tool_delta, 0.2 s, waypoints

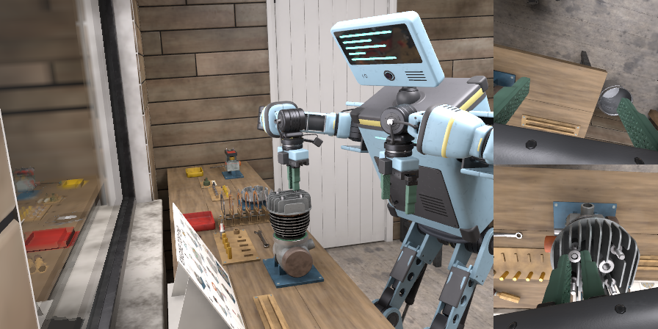R 127 395 1370, 0 100 0, 43 0 -90, 14. L 360 370 1089, 0 100 1, 19 1 -98, 110. Base. Camera 672, -1 23 97, 100 6 0

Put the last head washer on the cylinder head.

R499500503500500500515 L500500500 B500500500
